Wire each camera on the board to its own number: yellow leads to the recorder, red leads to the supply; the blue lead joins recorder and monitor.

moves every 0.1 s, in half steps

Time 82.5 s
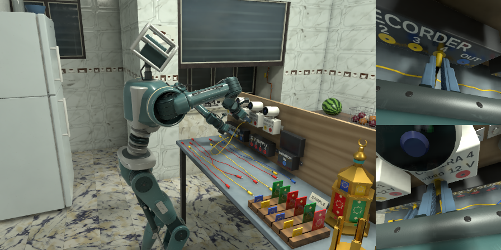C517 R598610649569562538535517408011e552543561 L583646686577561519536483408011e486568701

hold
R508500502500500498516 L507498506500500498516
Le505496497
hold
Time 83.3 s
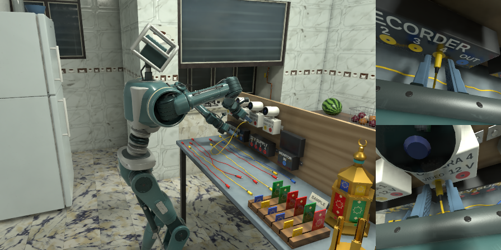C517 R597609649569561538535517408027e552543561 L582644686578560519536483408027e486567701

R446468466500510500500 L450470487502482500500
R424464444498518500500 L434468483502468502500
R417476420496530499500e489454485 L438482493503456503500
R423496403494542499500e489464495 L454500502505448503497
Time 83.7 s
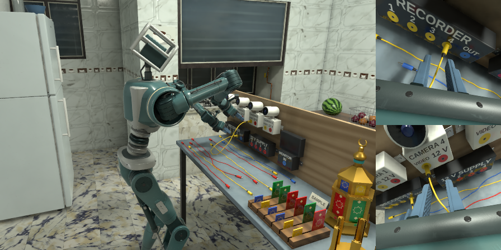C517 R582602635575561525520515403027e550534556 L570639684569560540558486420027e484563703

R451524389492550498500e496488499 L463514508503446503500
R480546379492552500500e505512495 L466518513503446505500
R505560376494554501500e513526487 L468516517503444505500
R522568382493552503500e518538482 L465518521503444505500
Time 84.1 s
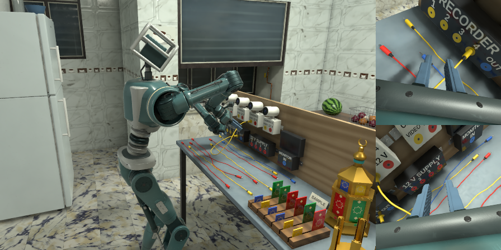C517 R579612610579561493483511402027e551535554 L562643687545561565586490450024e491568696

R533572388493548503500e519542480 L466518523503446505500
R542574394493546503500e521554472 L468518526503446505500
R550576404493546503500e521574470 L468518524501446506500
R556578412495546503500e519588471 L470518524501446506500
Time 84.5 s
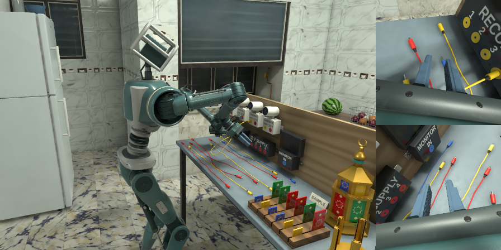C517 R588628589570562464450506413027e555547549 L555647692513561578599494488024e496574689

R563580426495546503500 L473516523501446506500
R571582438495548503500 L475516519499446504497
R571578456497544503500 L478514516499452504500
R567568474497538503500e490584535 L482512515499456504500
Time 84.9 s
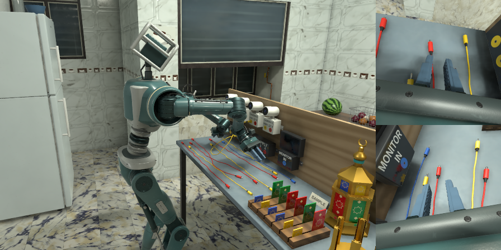C517 R603645576552561441424502435027e557564550 L550650696481561577597498525021e499581681

R552552487499528504500e488574536 L488508510499466504500
R537536492499518504500 L491506504498478502500
R520514500500508500500 L496500501500490500500
L498500502500496500500
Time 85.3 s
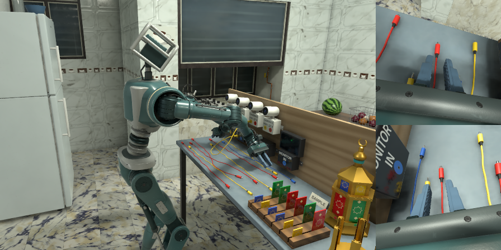C517 R609651574543561434416500445027e554576556 L548651697469561573592500539021e501584676

hold
hold
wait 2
R502500500
R502500502
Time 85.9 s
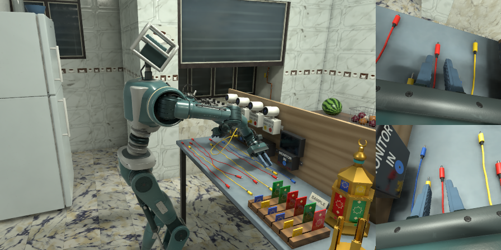C517 R610651575544561434417500445027e554576556 L548651697469562572592500540021e501584676

hold
hold
hold
R504504491 L496502507
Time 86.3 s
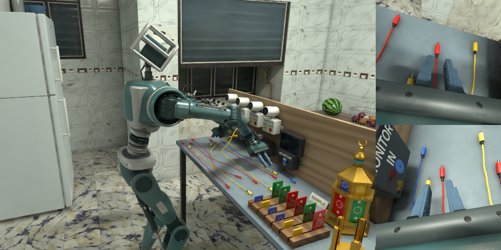C517 R610651575544562434417500445027e554576557 L548651697469562572592500540021e501584676

R509506479500498500500 L492506519500496500500
R514512464500494500500 L486514534500494500500
R518520455500492500500 L481522541500492500500
R520530455500494500500 L481530541
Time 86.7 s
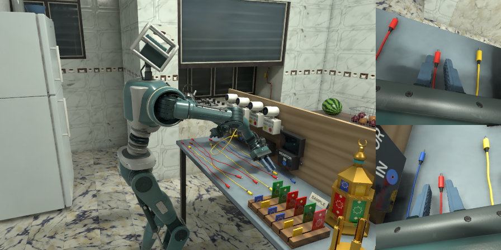C517 R613655567546562436419500441027e555576551 L545654705465561571590500544021e499586678

R517534467 L487534532500496500500
R513532480 L492532519
R506526491 L496526507
R502518498 L498518502
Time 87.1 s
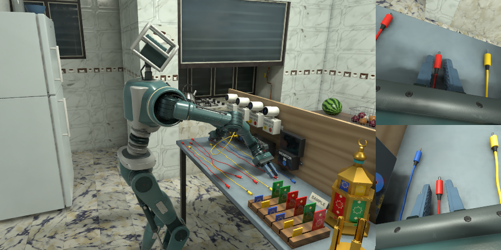C517 R615661563547561436419500441027e554581550 L543661708465561570589500545021e498590677

R500510500 L500510500
hold
hold
hold
R500506500502498502473 L502506500500502500479
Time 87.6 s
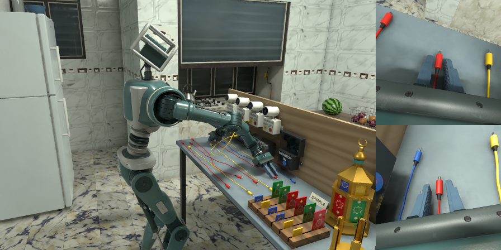C517 R615661563547561436419500441027e554581550 L543661708465561571589500545021e498591676

hold
R502506502502500500500
hold
hold
R503506503
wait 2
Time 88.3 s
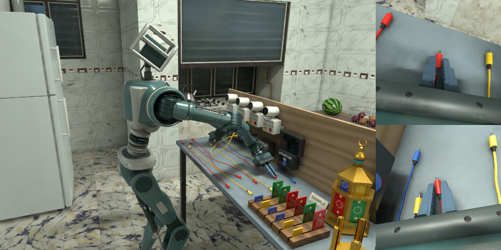C517 R615661563546561436419499441011e554581550 L543661708465561571590500545011e498591676

R498502502502494500500 L504496499498508500500
R489494502502490500500 L505486495498518500500
R475482501500486500500 L503464486500532500500e483454558
R464468498500480498500e510466445 L497446475502542498500
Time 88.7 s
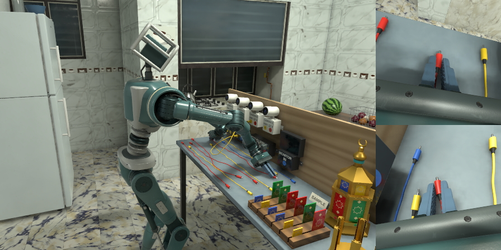C517 R612660563550562440423500436011e555578546 L544658706475562575595500532011e496586684

R455460498500474498500e507470430 L490434461500546498500
R453454500500470498500e504464427 L483428449500548498500
R452444504500466498500 L480422434500548498500
R451436508502464498500 L477420417501548496500
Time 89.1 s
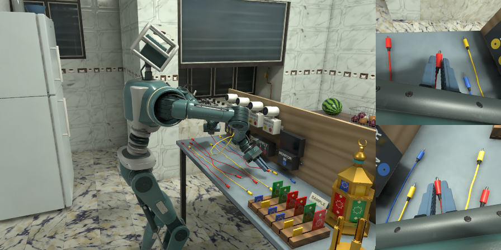C517 R602649563563561453440501420011e556569531 L541642696504562579600497497011e490572696

R455432517504462499500e491462430 L485424399501548496500
R461430528504462499500e489470440 L503436386499548496500
R469428540505462497500 L522450374499548496500
R473428549505464497500 L534462372499546496500
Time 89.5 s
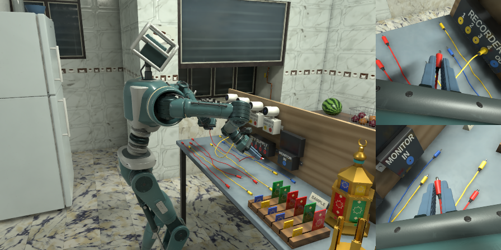C517 R594634569575562475465505407011e554561518 L541628672534561571592493462011e493564694

R476430554505464497500 L543470370497546495500
R477430558504464499500 L549474370497546495500e542484440
R485434560506464499500 L555484371497548495500e538486439
R495438562506462499500 L561494370495550495500e533492442
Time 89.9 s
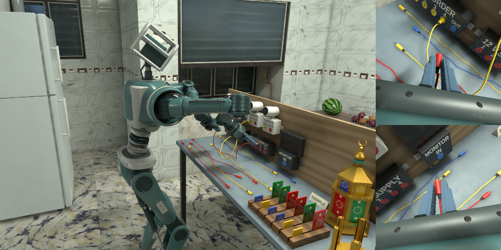C517 R589619581579561499491509401011e553553514 L552623644558561554574490433011e502561681

R509448559506462499500 L570516386493552494500e522502454
R526462557506460499500 L581544409493554496500
R542476552506464501500 L590564444495548497500
R553488547506468501500 L596574480497536497500
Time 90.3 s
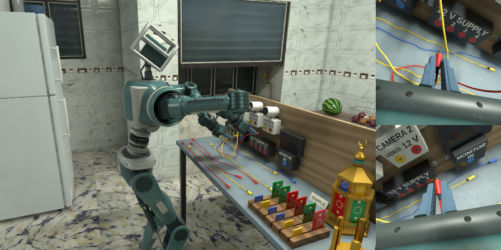C517 R594610593576561523518514403011e551549511 L568630624575560527544485412011e505564673

R557496539506474501500 L599572507498522500500
R555500530504480501500 L594562527498510500500
R546500522502486500500e505496515 L585546533
R535500516502492500500e504492517 L575532533
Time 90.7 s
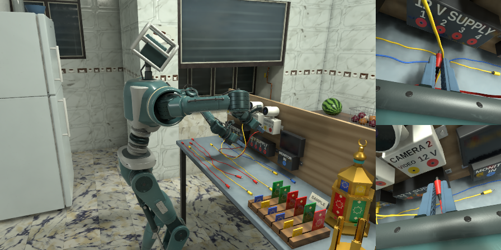C517 R605610601571561536533517407011e551549512 L588643627578560518535483408011e506573669

R524500511e504498511 L556518527
R515500507e503500507 L535510518
R508500502 L518504512
hold
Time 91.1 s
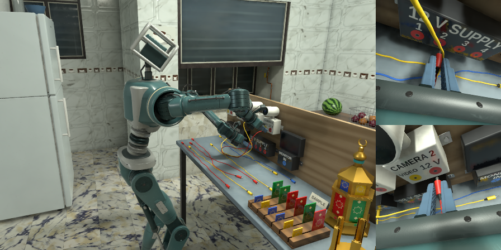C517 R609610602570561538534517408011e552549514 L597646631578560518535483408011e507576666

hold
hold
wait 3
L502502502
hold
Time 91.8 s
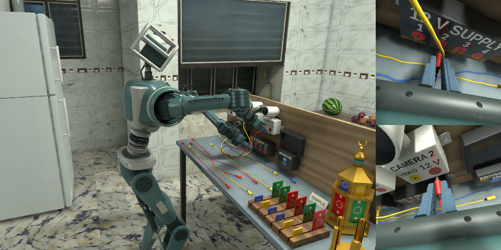C517 R609610602570561537534517408011e552549514 L597646632578560519535483408011e507576666

hold
hold
R505502503500498500500 L506500501
R511504506 L514500503
R511504506 L514502503
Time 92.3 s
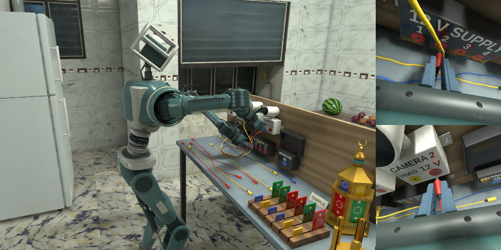C517 R610610603570561538535517408011e552549515 L598646632578560519535483408011e507576665

R509500506500500498500 L512502503
R513498505 L513500505
R517500506500500500500 L517498506
R519500506 L519496508
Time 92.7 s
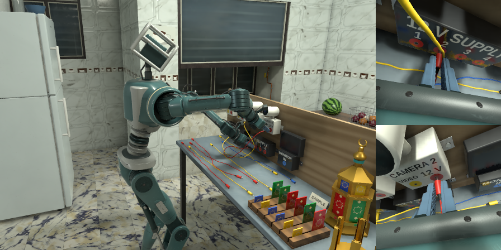C517 R613610604570560538535517408011e553549517 L601646633578560518535483408011e507577664

R521498505500500498500 L518494510500500498500
R527500506 L524494513501500496500
R527500506 L526494514
R529502508 L525496516
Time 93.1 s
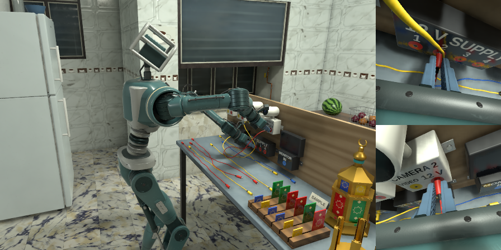C517 R614610605569561538536517408011e553549518 L602646634577561518535483408011e507577663

L525498516
R524500503501500496500 L524496513
R522498503 L521494509
R516500501 L513496505
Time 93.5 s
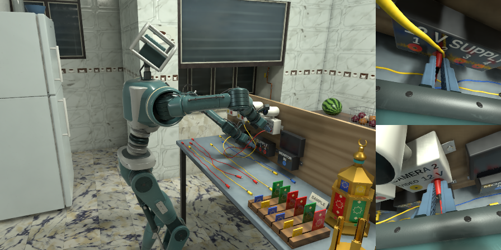C517 R615610605569561538536517408011e553549518 L603646634577561518535483408011e507577662

R508502502501502496500 L505498503500498498500
R506502501 L505500503
R508502502500500498500
R508502502
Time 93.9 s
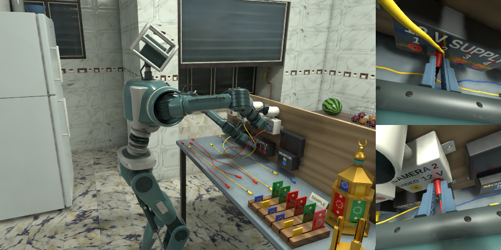C517 R615610605570561538536517408011e553549518 L603646634577561518535483408011e507577663

hold
R508502502500500500516 L505500503500500498516
hold
hold
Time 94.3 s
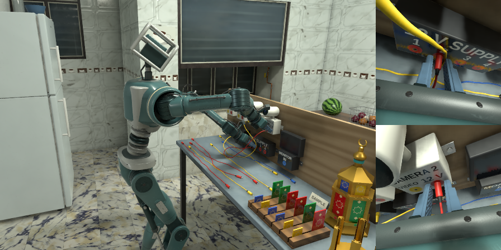C517 R616611605570561538536517408027e553549518 L604646634578560519535483408025e507577663

hold
R496498499 L497496497
R491492496 L487490495
R480484489 L474480490e500472518
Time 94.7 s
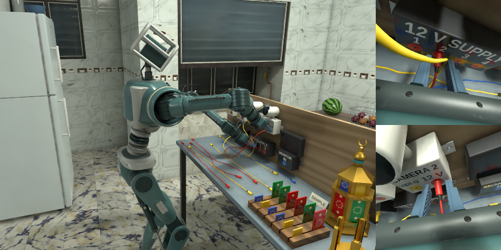C517 R614610604570561538536517408027e553549518 L602645634578560518535483408027e507577664

R460474479500502498500 L447464480
R441468469498504498506 L422454471
R428470454498508500500 L405452467
R423480440496512499513e473486445 L394454469502496502503
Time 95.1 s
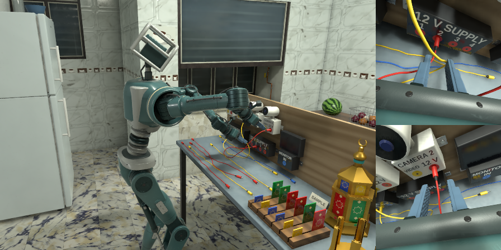C517 R601603596572560535532516406037e549547509 L585635627578560519535483408028e506568671

R430502427494516499500 L395448485503490503500
R442524418494520499506 L399440511503482503505
R468544411494522501500 L413444551505472503500
R493560410494520501506 L426456584507466504504e479462538
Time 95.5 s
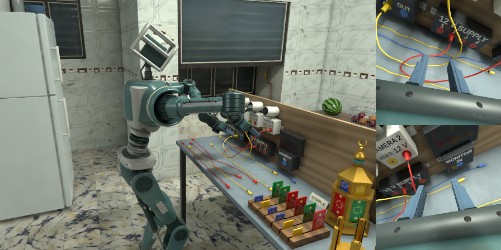C517 R591609579576561522518512402051e544549498 L564623633573561532549487414039e503559678

R513570415494518501500e478550460 L438474607507464506500
R523572421494518499506e480556463 L447492619507466506504
R534574428494518499500e489542483 L452506625507466506500
R545576436494518501506 L456516624505466505505
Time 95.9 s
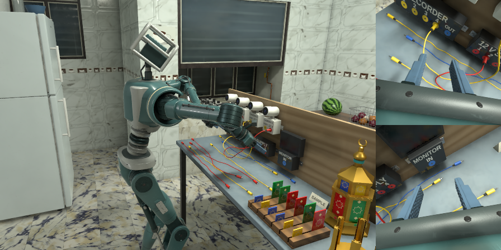C517 R597624562579561509506507400063e540559491 L553622657560561551569492428047e496555690

R557576447494518501500 L463532621505466507500
R564576461494518501506 L473552613507466508503
R569574474496518501500 L497576589505468507500
R573570483496518501505 L520594566503472505500
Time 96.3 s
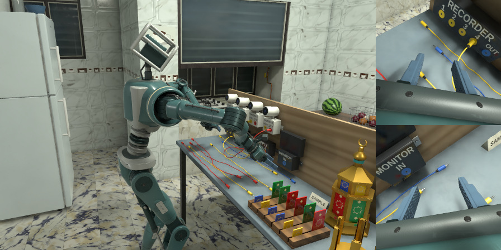C517 R611641554579562496492503400075e545564497 L549635679543562566585498447051e490561697

R571560493496516499500 L541592546503482503500
R564550500496514499500 L552582532502490502500e524550464
R546534504498510502500 L547558520e521534468
R530520504 L532534511
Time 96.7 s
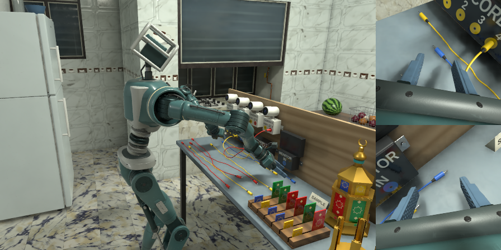C517 R623651554578562487483500401076e551570509 L559650686537562570588500453051e495572691

R514506503500502500500 L516514503
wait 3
R500500500
hold
L502498498
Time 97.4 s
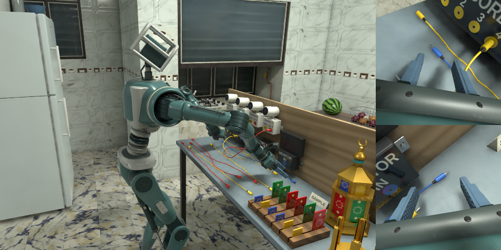C517 R624651554578561487483500402076e551571511 L560651686537562569588500453051e495573690

hold
hold
hold
R507504497
R518508494498502500500
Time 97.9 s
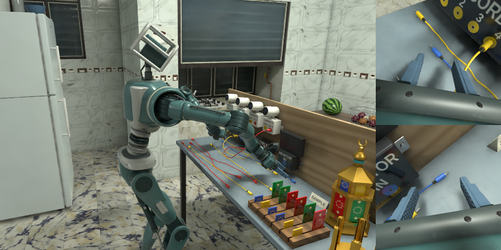C517 R625651554578561486483500402076e551571511 L560651686537562569588500453051e495573690

R533516489498504500500e507508522
R544522487500504500500e510510531
R541528489
R546538488500504500503
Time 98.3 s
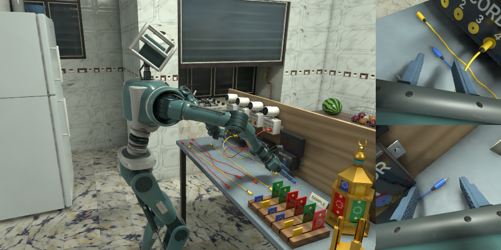C517 R629654552578561487482501402074e552572515 L559650686538561569588499453051e495573690

R546550486498506502503
R510514500500500502500 B500500500
R508512500500500502500
hold
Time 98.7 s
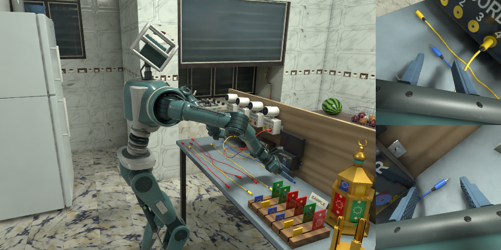C517 R630654552580560492486505401077e551573511 L560651686537562569588500452051e495573689

hold
hold
hold
R506508499
R504506499
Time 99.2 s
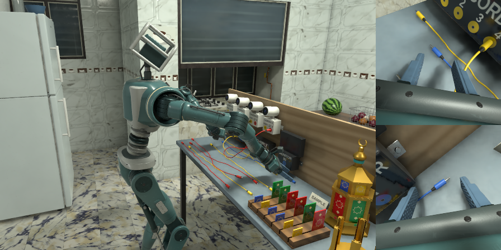C517 R629654552579560491485504401077e551573512 L560651686538562569588500452051e495573690

R504506499497504503497
R502504498
R500504498498502502500
hold
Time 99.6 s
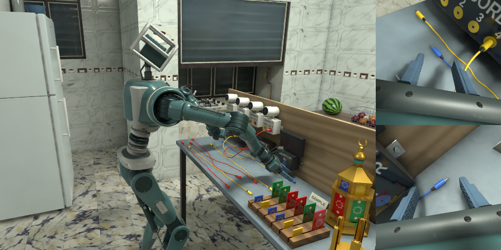C517 R630654552579561490484504401074e551572512 L560651686537562569588500452051e495573690

hold
hold
hold
hold
R502502500498504500495
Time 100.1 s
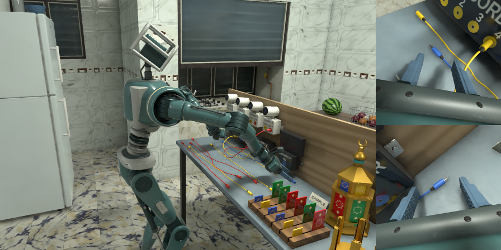C517 R629655552579561489484503401074e551572512 L560651686537562569588500452051e495573690

R502508502498510500481
R505518503498518502500
R512522501497524503491
R519518498498518502500
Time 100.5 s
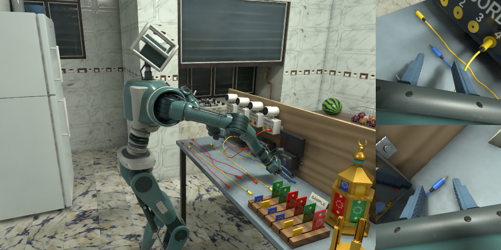C517 R632658552576561477471500404052e553576519 L560651686537562569588500452051e495573690

R522514495498510502500
R520512492
R515514495
R507512497
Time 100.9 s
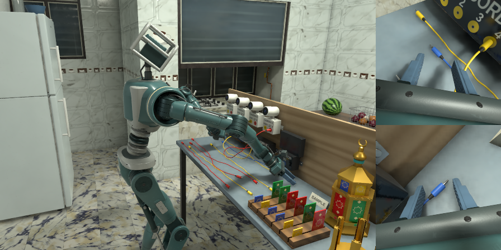C517 R635661551574562474468499405052e554579524 L560651686537562569588500452051e495573690

R504506501
hold
hold
R502504500500500500460
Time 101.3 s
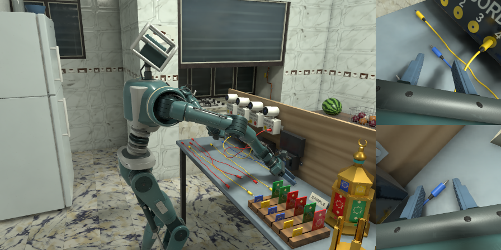C517 R635661551574561474468499405051e553579525 L560651686537562569588500452051e495573690

R502504500500500500460
R502502502502500500460
R502502502502498498463
hold
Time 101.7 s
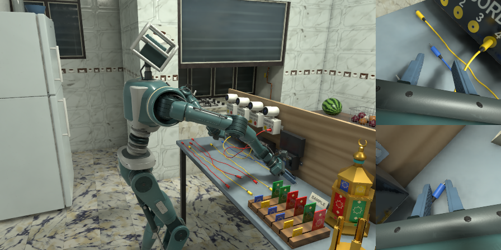C517 R636661551575561475468500405025e554579525 L560651686537562569588500452051e495573690

R498504498500500500500
hold
hold
R486498497
R473494494
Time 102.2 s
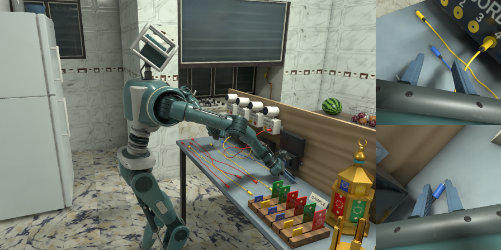C517 R634661551575561474468500405025e553579524 L560651686537562569588500452051e495573690

R459494491
R452496487
R452502487e495486474
R461504491500500500519e495490478
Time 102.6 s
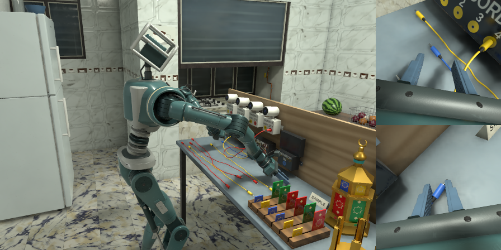C517 R625661549575561474468500405025e552576517 L560651686537562569588500452051e495573690

R478502497e498496491
Re499500496
hold
hold
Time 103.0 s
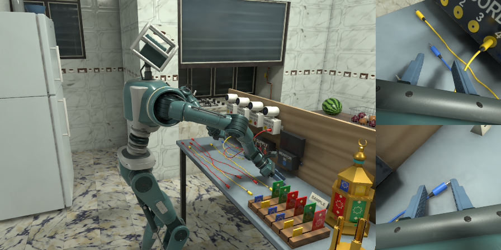C517 R622661548575561475468500405044e552576515 L560651686537562569588500452051e495573690

hold
hold
hold
hold
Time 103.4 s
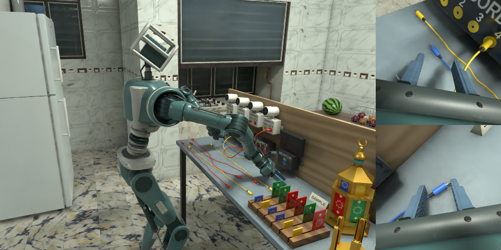C517 R622661548575561475468500405044e552576515 L560651686537562569588500452051e495573690

hold
R500500500500508500500
R500498500500518500497
R500496500500534500497
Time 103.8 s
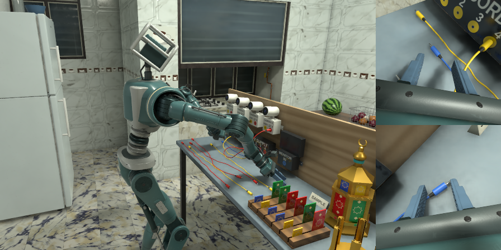C517 R622661548573561470462500408044e552576517 L560651686537562569588500452051e495573690

R500496500500548502495
R498498500500554502500
R498500500500556500495
R498504502500556500500
